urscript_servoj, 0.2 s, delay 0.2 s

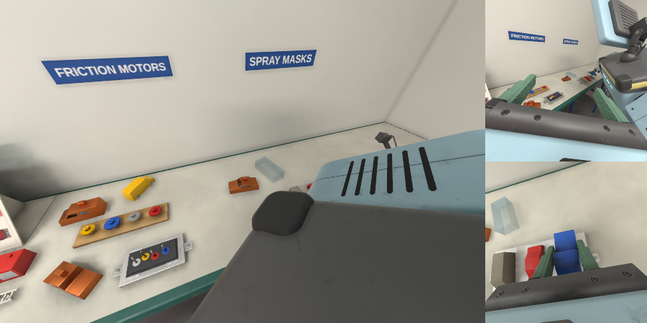R joints -10 10 94 136 -112 90 -10, 118 -615 90, 56 -38 -74, -57 -82 -1, 42. L joints 52 57 25 116 -39 79 -35, 372 307 378, 14 -99 -7, -99 -14 -6, 110. Torso joints 363. Base. Head -55 39. Camera 179 -70 475, 45 -63 -63, -82 -57 0
servoj([-0.1790, 0.1825, 1.6491, 2.3707, -1.9530, 1.5767, -0.1666]) # right
rq_move(158) # right
servoj([0.9054, 0.9945, 0.4378, 2.0309, -0.6829, 1.3854, -0.6173]) # left
rq_move(0) # left
set_torso([0.363])
set_base([0.000, 0.000, 0.0000])
set_head([-0.9589, 0.6831])

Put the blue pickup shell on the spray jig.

servoj([-0.1452, 0.1304, 1.5896, 2.3566, -2.0192, 1.5369, -0.2284]) # right
rq_move(170) # right
servoj([0.9066, 0.9951, 0.4370, 2.0302, -0.6826, 1.3853, -0.6174]) # left
set_base([0.000, 0.000, 0.0002])
